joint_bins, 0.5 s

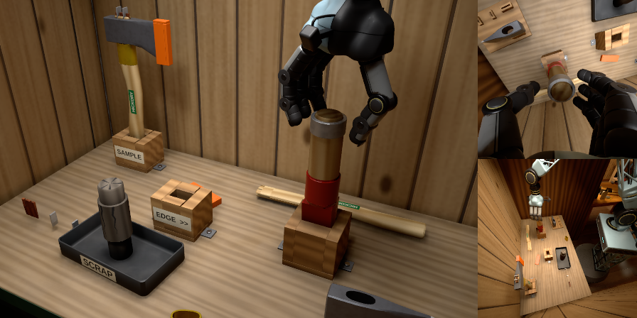R joints 6 26 4 104 4 51 -94, 698 -7 271, 0 8 -100, 1 100 8, 74, tips 0 -46 176, 30 45 178, 0 52 178, -30 45 178. Torso joints 481. Camera 174 -350 548, 60 63 -49, 72 -69 0

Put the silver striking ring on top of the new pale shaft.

130 105 130 130 128 149 129 161 128 121 128 128 136 128 128 134 129 128 135 128 128
